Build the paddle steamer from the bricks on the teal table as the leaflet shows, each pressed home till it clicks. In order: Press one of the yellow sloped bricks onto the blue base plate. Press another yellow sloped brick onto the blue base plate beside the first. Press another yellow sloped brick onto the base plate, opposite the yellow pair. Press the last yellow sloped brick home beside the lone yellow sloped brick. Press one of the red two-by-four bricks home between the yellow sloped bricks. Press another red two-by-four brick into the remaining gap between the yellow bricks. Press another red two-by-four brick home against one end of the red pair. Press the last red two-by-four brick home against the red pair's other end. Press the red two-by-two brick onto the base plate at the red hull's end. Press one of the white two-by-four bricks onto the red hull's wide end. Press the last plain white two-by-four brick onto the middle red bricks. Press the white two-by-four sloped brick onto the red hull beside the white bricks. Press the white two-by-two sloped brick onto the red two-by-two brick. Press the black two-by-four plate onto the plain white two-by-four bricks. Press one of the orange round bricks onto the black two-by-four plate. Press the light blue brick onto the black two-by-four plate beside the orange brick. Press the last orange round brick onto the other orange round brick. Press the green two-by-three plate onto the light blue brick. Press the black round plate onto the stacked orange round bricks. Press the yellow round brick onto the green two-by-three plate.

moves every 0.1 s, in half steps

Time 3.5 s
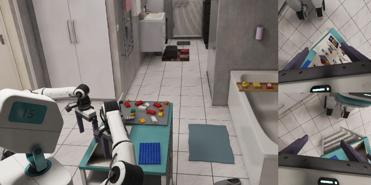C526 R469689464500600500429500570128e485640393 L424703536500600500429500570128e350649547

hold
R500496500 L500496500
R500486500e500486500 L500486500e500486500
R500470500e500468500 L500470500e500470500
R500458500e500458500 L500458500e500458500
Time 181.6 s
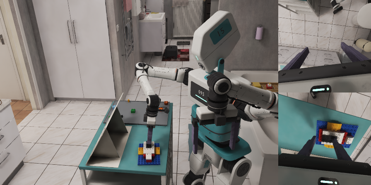C526 R503737572488599501494500400068e496653643 L562658442500600500599500511128e627624456

R513490583500510496500
R517494593500512494500
R518500599500514494500
R518502603500514494500
R518502603500516494500
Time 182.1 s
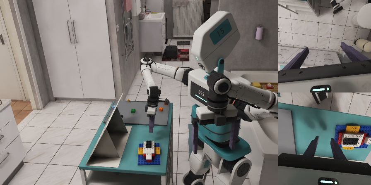C526 R507736595492600501484499401048e506655671 L561658442500600500599500511128e627624456

R518502601500516494500
R520502601500516494500
R522502601500518494500
R522504601500518494500
R520504601500518494500
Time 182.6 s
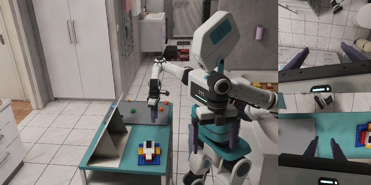C526 R514736625498600499467499406048e534665698 L561658442500600500599500511128e627624456

R520504601500520494500
R524502599500520494500e635550539
R528502599500518494500e635550523
R528504599500518494500e628538509
R528504601500518494500
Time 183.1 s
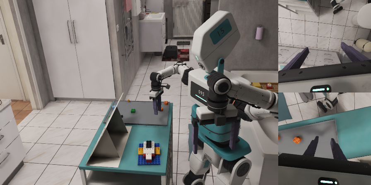C526 R521737652503600497450499413048e571678707 L562658442500600500599500511128e627624456

R530504599500518494500e612490496
R530504599500518496500e598460492
R530502599498516496500e585466485
R532504599498516496500e575464483
R534506597498516494500e557460484
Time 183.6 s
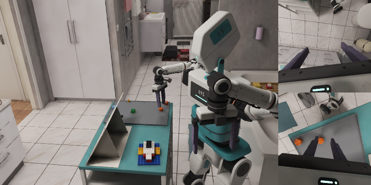C526 R530738679507600493437499422048e598672704 L562658442500600500599500511128e627624456

R533504595498514496500e543474484
R529508589498512498500e535490485
R527512581500510498500e524498489
R522512565502508498500e514500493
R518514549502506498500e508486496
